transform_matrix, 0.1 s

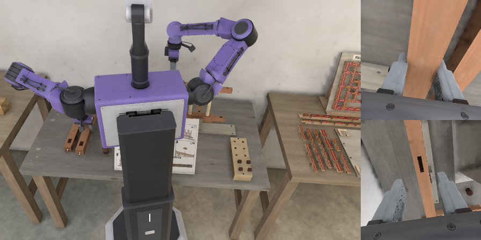R 393 -204 425, 0 0 -100, -97 26 0, 50. L 392 270 62, 22 -7 -97, 23 97 -2, 40. Base. Camera -830 92 1276, 69 -20 -69, -22 -97 7
right matrix: -0.255 -0.967 0.005 0.393 -0.967 0.255 -0.002 -0.204 0.001 -0.005 -1.000 0.425; gripper: 0.050
left matrix: -0.949 0.231 0.216 0.392 0.220 0.973 -0.071 0.270 -0.227 -0.019 -0.974 0.062; gripper: 0.040
base: 0.000 0.000 0.000

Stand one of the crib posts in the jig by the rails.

right matrix: -0.255 -0.967 0.006 0.393 -0.967 0.255 -0.002 -0.205 0.001 -0.006 -1.000 0.425
left matrix: -0.987 0.128 0.101 0.394 0.114 0.985 -0.131 0.264 -0.116 -0.118 -0.986 0.090; gripper: 0.000
